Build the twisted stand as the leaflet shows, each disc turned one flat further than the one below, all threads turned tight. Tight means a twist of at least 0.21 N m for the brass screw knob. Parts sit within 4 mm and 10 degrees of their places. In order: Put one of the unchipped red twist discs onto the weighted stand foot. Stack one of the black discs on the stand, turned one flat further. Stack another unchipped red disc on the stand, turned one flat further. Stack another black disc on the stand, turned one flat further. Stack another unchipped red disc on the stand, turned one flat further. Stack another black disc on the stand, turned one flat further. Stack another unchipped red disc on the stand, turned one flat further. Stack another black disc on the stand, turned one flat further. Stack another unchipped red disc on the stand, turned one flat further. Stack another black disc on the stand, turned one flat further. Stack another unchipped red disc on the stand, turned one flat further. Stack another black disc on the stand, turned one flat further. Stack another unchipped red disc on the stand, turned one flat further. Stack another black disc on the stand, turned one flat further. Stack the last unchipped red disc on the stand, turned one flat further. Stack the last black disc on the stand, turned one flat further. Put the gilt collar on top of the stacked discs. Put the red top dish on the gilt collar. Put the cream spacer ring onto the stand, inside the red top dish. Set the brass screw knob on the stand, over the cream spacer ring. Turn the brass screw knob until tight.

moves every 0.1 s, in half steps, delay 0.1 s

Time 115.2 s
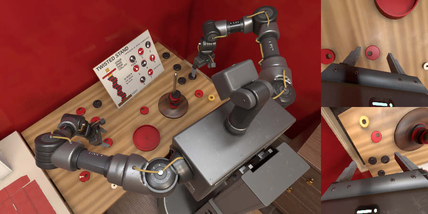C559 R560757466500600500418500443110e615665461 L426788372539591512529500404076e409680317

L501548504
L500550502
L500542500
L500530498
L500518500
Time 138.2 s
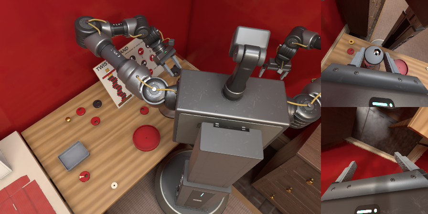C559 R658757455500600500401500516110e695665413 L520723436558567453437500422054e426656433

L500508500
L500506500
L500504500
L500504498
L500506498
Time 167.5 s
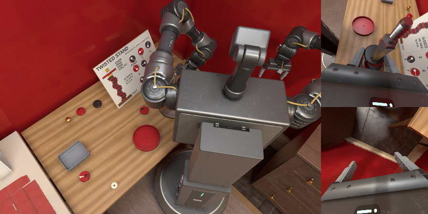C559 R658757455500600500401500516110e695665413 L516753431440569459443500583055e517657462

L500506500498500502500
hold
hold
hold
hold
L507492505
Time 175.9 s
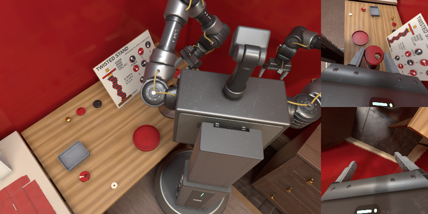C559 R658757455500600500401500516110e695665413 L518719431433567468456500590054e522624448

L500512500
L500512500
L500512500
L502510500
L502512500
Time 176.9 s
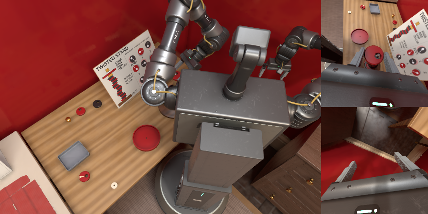C559 R658757455500600500401500516110e695665413 L519724431433567468457500590054e523628450

L500506500
L500506498
L500508500
L500510500500502498500
L500512500
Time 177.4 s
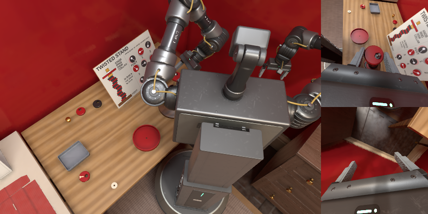C559 R658757455500600500401500516110e695665413 L518726431433567468457500590054e523630451

L500508500
hold
hold
L500510500
L500522500
L502544502
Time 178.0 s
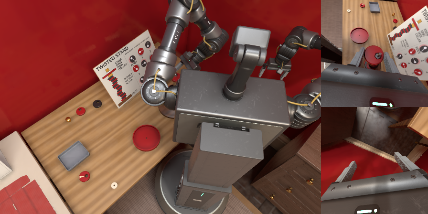C559 R658757455500600500401500516110e695665413 L518728431433567469458500591054e524633452

L502560502e519550515
L502570502e521556515
L500568502
L502560500
L502548500
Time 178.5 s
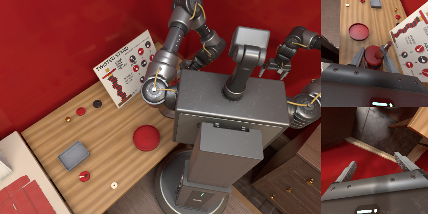C559 R658757455500600500401500516110e695665413 L518744431433567468457500590054e528647456

L500532502
L500518502500500500522
L502508500
hold
L500500500
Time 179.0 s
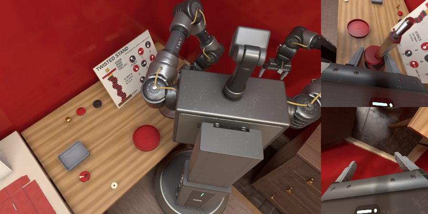C559 R658757455500600500401500516110e695665413 L519750431433567468457500590074e529651457

hold
hold
hold
L507492505
L516484509
L527478516502500498500
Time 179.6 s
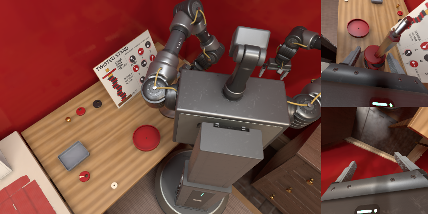C559 R658757455500600500401500516110e695665413 L520748432433567468457500590076e530650456

L533480525501500496500
L541492550506502489500
L543510574509502480500e503484493
L543528594512504474500e487502506
L538542605511504472500e475526519
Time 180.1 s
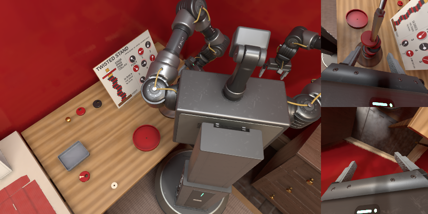C559 R659757455500600500401500516110e695665413 L530748446441576473459500591076e531646455

L527558607512506474500e473542523
L514570605512506476500e472558525
L507578600511506480500e474572525
L502584593509506482500e475584523
L497588578508506486500e486584515
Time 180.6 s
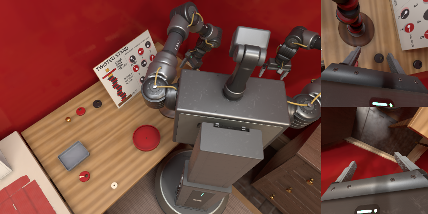C559 R658757455500600500401500516110e695665413 L535766472457588482463500593076e525662461

L496586560506504489500e488586510
L498576537e496580503
L499564518503502495500e498568502
L501548506e497546496
L500530502e500530498
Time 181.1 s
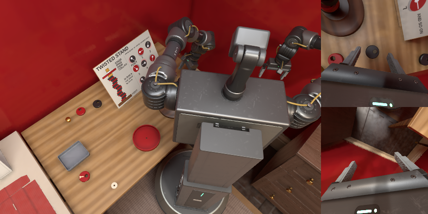C559 R658757455500600500401500516110e695665413 L534783481462591486465500594076e524680461

L500516500e498518498
hold
hold
hold
L500508498
L499520496
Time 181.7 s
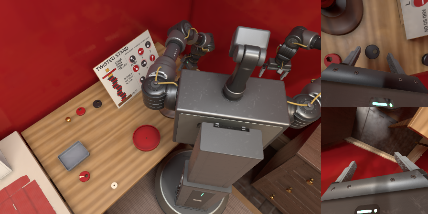C559 R658757455500600500401500516110e695666413 L534786481462591486465500594076e524683461

L497538494500498500500
L497548494
L499550496
L500544498e508546488
L500530500e507536491
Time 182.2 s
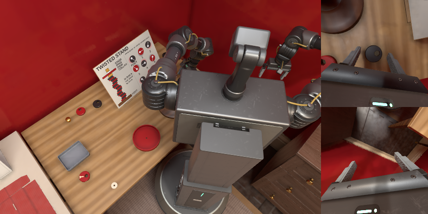C559 R658757455500600500401500516110e695665413 L534796480462591486464500593076e526693459

L500518500
L500508500
hold
hold
hold
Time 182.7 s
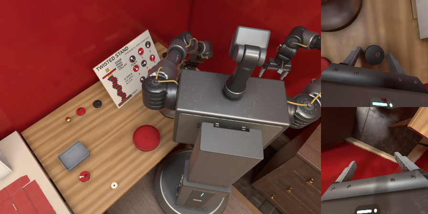C559 R658757455500600500401500516110e695665413 L534799480462591486464500593076e527696458

L500500500500500500460
L500500500500500500460
L500500500500500500460
L500500500500500500460
L500500500500500500490
L500500498500500500490
L502494500500500500490
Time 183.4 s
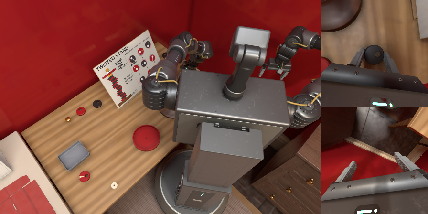C559 R658757455500600500401500516110e695665413 L534799480462591486464500593054e527696458

L507484503
L513462502500498500500
L516440499500496500500
L515414491500494500500
L513394480498490500500e473408521
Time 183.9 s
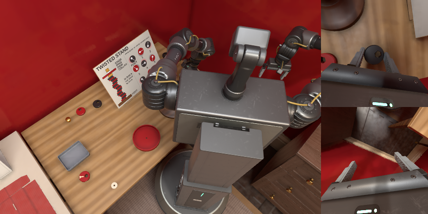C559 R658757455500600500401500516110e695665413 L537790480462591485463499593054e525687460

Re498496500 L504382467498484500500e469394518
L499378458498482500500e465384510
L496376454498480498500e466374502
L491382449498478500500e462382494
L490380451498478500500e461386486
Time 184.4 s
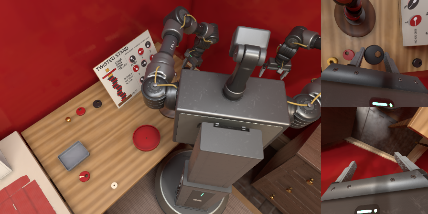C559 R658757455500600500401500516110e695665413 L537760471465592481450499587054e516657462

L489380449498478500500e458394481
L489380447498476500500e453398476
L484382444498476500500e454398467
L479390439498476500500e446410467
L472402432498478500500e434426469
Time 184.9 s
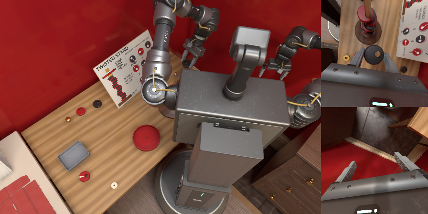C559 R658757455500600500401500516110e695665413 L534730458470592475434499575054e503631455

L462418423496480501500
L452434413496482501500
L453458415498484500500
L456480424498486500500
L468500445
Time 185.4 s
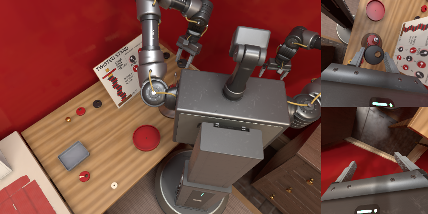C559 R658757455500600500401500516110e695665413 L524714438474592470423499564054e484622450

L482516469496494501500e478508502
L494522487e495512507
L499522496
L500516498
L500508498
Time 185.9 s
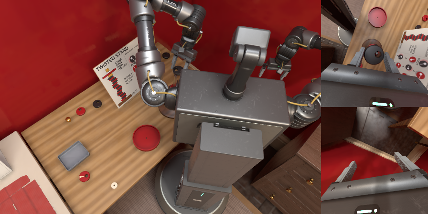C559 R659757455500600500401500516110e695665413 L521717432475591468421500561054e481625451

hold
hold
hold
L500502500
L500508500
L500512500
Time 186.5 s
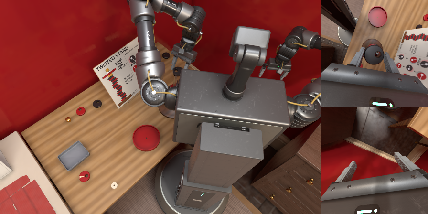C559 R658757455500600500401500516110e695665413 L521718432475591468421500561054e482626452

L500512500
L500512500
L500512498
L500512498
L500512500
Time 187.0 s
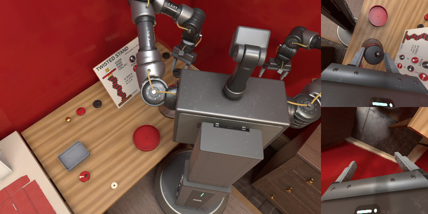C559 R658757455500600500401500516110e695665413 L521722432475591467421500561054e482628453

L500512500
L500510500
L498510500
L498508500
L500506500
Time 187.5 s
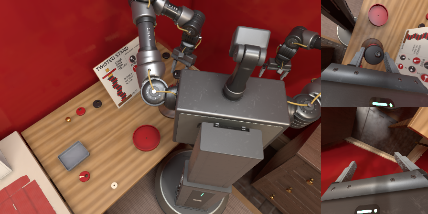C559 R658757455500600500401500516110e695665413 L521724432475591467421500561054e483630455

L500504500
L500506500
L500506500
L500508500
L500510500
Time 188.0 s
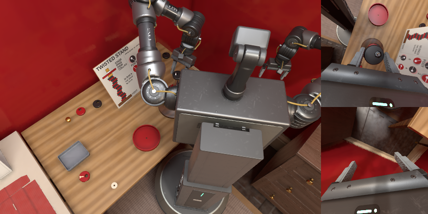C559 R658757455500600500401500516110e695665413 L521726432475591468421500561054e483632455

L500510500
L500508500
hold
hold
hold
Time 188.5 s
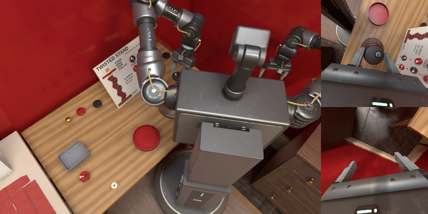C559 R658757455500600500401500516110e695665413 L521728432475591468421500561054e483633456

L500510500502500500509
L500524500500500500500
L500540500496500503500
L500546500493500505500
L500538500486500511500e537534516
L502526500480500516500
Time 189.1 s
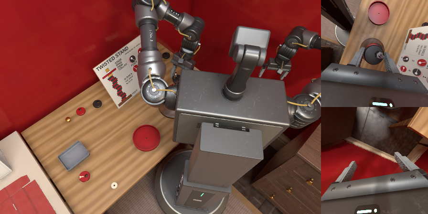C559 R658757455500600500401500516110e695665413 L521736432473589464421500561055e488641460

L502526500479500518500
L500532500480500516500
L500536500484500513500
L500536500488500510500
L500528500493500505500
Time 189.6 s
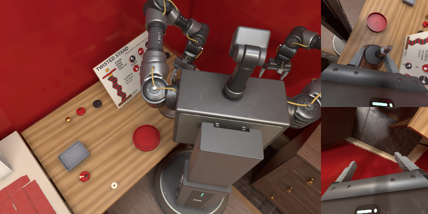C559 R658757455500600500401500516110e695665413 L521744432461577450421500561055e500650463

L500516500494500503521
L500508500
hold
hold
hold
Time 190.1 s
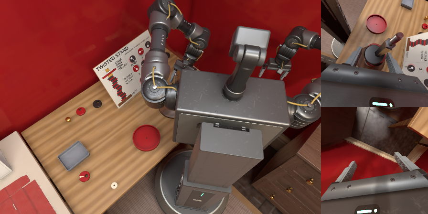C559 R658757455500600500401500516110e695665413 L521747432459575447421500561076e502653463

hold
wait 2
L505490507
L513480514
L522474523502500500500
L533480529
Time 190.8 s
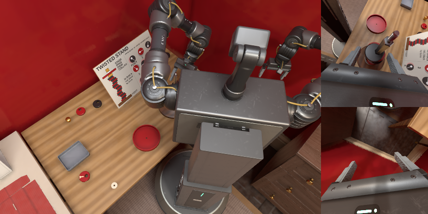C559 R658757455500600500401500516110e695665413 L523744435460575448421500561076e503650463

L553504538505496495500
L573530544511494492500e548516498
L587556548516490489500e557534498
L596574548518488487500e559550498
L595590546520486486500e553564499
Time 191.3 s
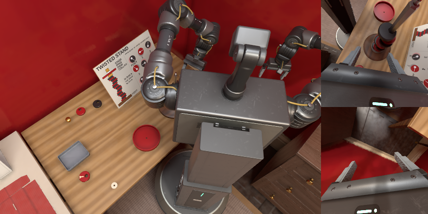C559 R658757455500600500401500516110e695665413 L542752446468582453417500556076e516656462

L588598542520486486500e546580498
L575604534518488489500e540590497
L562604528517490491500e538594496
L542592517513492494500e521586490
L524578510509494494500e509572492
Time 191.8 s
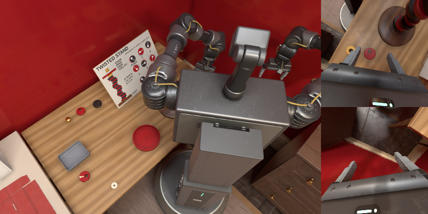C559 R658757455500600500401500516110e695665413 L560777454479590462412500548076e527677460

L509556505
L502538502504498497500
L500518500
hold
hold
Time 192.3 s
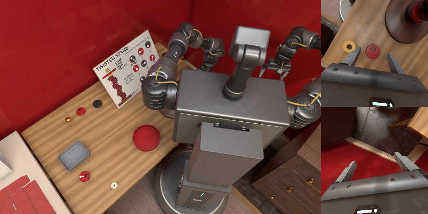C559 R658757455500600500401500516110e695665413 L561786455482591464411500546076e528685460

L500508498500504500500
L499518496500508500500
L499536496500510500500
L499548496500510500500e516546485
L499550496e514550485
L500542498
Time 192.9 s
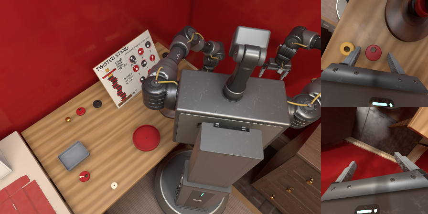C559 R658757455500600500401500516110e695665413 L561794454479591465415500552076e531693457

L500530500
L500520500
hold
L500502500
hold
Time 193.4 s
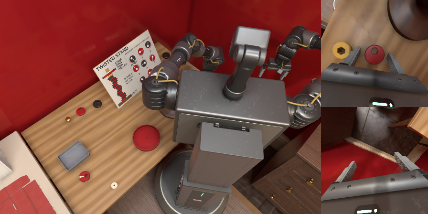C559 R658757455500600500401500516110e695665413 L561799454479591465415500552076e533696455

hold
L500500500500500500460
L500500500500500500460
L500500500500500500460
hold
L500500500500500500460
L500498500500500500490
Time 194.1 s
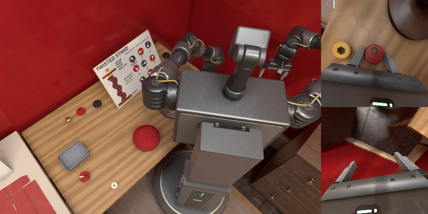C559 R658757455500600500401500516110e695665413 L561799454479591465415500552054e533697455

L500494502500500500490
L503484506500500500490
L506464511500502500500
L507442517500506500500
L503418516500512500500
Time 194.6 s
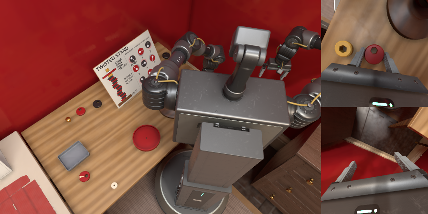C559 R658757455500600500401500516110e695665413 L562794456479591465415500553054e533691456

L492400512500516500500
L480388503500520500500e475404521
L469384495498524500500e472390513
L461384488498526502500e469382509
L457384483498526502500e464388502
